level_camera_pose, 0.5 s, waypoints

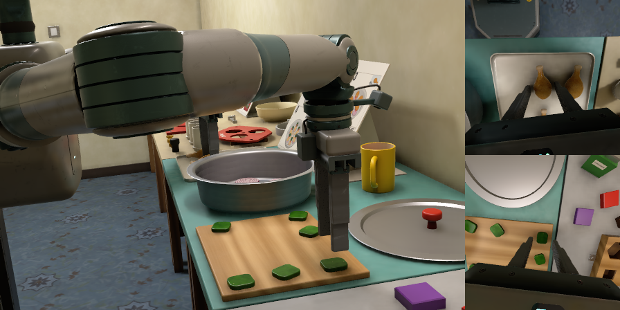R 126 325 779, 0 100 0, 15 0 -99, 52. L -86 366 1469, 0 100 0, -33 0 95, 64. Base. Camera 391, -2 24 97, 100 7 0
R532581445500600500515500401052 L478591617500600500467500595064 B500500500

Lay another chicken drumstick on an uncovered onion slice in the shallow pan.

L478592617500600500467500595042
